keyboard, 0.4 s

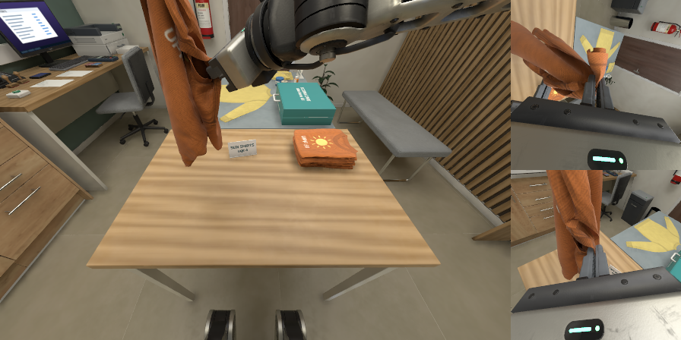R -72 94 349, -68 41 61, 52 -32 79, 3. L -159 -76 352, 0 64 77, 1 -77 64, 5. Base. Head 0 46. Camera 453, 0 72 70, 100 0 0

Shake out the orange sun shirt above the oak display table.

R> z40 L> x5
